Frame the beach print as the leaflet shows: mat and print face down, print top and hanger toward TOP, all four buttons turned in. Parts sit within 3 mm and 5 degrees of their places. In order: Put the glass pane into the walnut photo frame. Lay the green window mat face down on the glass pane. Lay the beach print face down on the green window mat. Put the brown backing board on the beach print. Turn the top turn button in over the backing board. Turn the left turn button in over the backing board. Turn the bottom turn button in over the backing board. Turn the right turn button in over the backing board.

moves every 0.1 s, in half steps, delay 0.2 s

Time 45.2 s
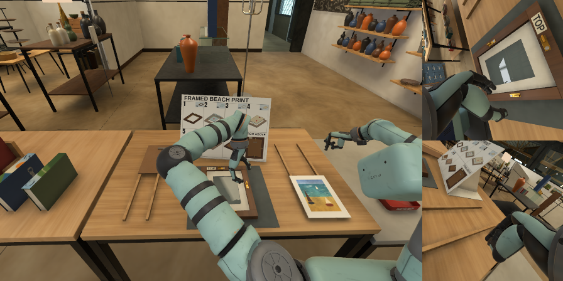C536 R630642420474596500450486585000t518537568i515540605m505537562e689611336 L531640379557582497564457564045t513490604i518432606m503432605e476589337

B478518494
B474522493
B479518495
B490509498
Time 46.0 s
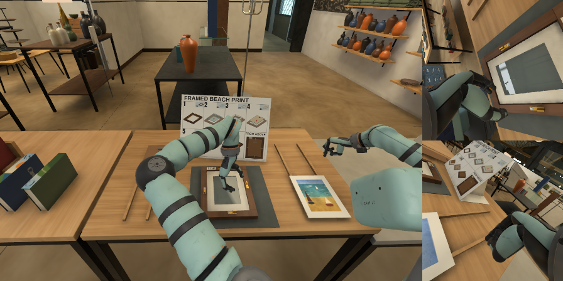C536 R624642410474596500451486586000t518537568i515540605m505537562e680612324 L523640370557582496566458563045t513490604i518432606m503432605e469589330

hold
hold
hold
hold
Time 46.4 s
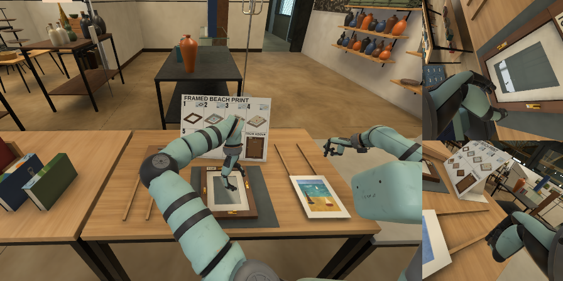C536 R624641409474596501451486586000t518537568i515540605m505537562e681611324 L523639369557582496566457562045t513490604i518432606m503432605e468589329

hold
R500496492 L505496494500492500500t500497501i500503500m500503500
R498496488500498500500 L512498492498482499500t500495501i500505500m500505500
R499500482500496500500 L527502492493470496500t500495500i500505500m500505500
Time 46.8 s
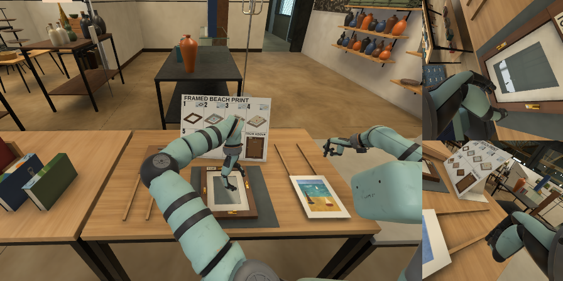C536 R624642409473596500451486586000t518537568i515540605m505537562e681611324 L524640370557582496565458563045t513489604i518432606m503432605e468589329

R499502477500496500500 L539504492490458495500t500495500i500505500m500505500
R499502475499494498500 L546504492490452495500i500503499m500501499
R498502473499494498500 L547504490488452493500t501486497i499510498m500505499
R498502471498494501500 L547504490488454493500t500498500i500502500m500501500
